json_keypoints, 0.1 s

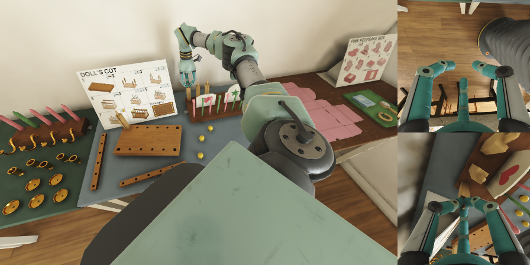R 588 -492 146, 0 0 -100, -85 53 0, 2, tips 0 -9 145, 7 4 145, -9 5 145. L 340 369 325, 0 0 -100, 0 -100 0, 38, tips 0 27 147, 23 -14 147, -23 -13 147. Base. Head -46 54. Camera 76 -52 607, 40 -42 -81, -72 -70 0
{"right": {"points": [587.7, -491.2, 266.1, 597.3, -497.4, 146.1, 578.7, -485.9, 146.1], "thumb": [0.0, -8.6, 145.3], "index": [7.4, 3.9, 145.2], "middle": [-8.5, 5.0, 145.2]}, "left": {"points": [339.7, 368.9, 445.0, 339.6, 340.2, 325.0, 339.5, 397.7, 325.0], "thumb": [0.0, 27.1, 146.7], "index": [22.9, -13.6, 146.5], "middle": [-22.9, -13.5, 146.5]}, "base": [0.0, 0.0, 0.000], "head": [-0.799, 0.948]}

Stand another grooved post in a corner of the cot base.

{"right": {"points": [587.4, -491.0, 266.9, 599.5, -498.8, 147.0, 575.9, -484.1, 146.9], "thumb": [0.0, 7.5, 135.0], "index": [-13.4, -7.5, 129.5], "middle": [12.3, -7.0, 129.9]}, "left": {"points": [339.6, 368.9, 445.1, 339.4, 339.9, 325.1, 339.4, 397.9, 325.1], "thumb": [0.0, 27.5, 147.0], "index": [23.1, -13.9, 146.6], "middle": [-23.1, -13.7, 146.6]}, "base": [0.0, -0.2, 0.000]}
